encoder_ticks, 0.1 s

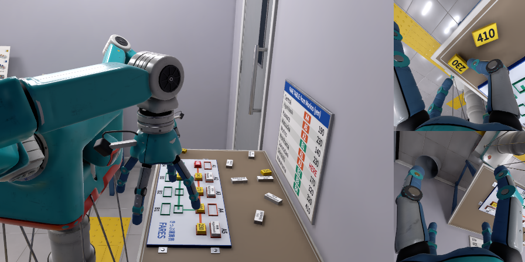R joints 123 92 -94 119 -59 95 153, 367 -330 1118, 0 0 -100, 22 98 0, 126, tips 0 -73 123, 72 0 123, 0 72 123, -72 0 123. L joints 68 126 -99 136 -92 53 31, 230 502 866, 1 0 -100, 99 13 1, 38, tips 0 26 124, 96 0 108, 0 -26 123, -91 0 113. Torso joints 407. Base. Camera 480 -838 1435, -8 93 -35, 99 10 3
3453,3090,979,3401,1380,3127,3793,126,0,-73,123,72,0,123,0,72,123,-72,0,123,2818,3476,921,3591,1003,2655,2397,38,0,26,124,96,0,108,0,-26,123,-91,0,113,407,0,0,2048

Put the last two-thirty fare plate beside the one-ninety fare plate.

3453,3090,979,3402,1379,3127,3793,126,0,-73,123,72,0,123,0,72,123,-72,0,123,2816,3480,920,3591,1003,2652,2398,38,0,26,124,96,0,108,0,-26,123,-94,0,110,407,0,0,2048
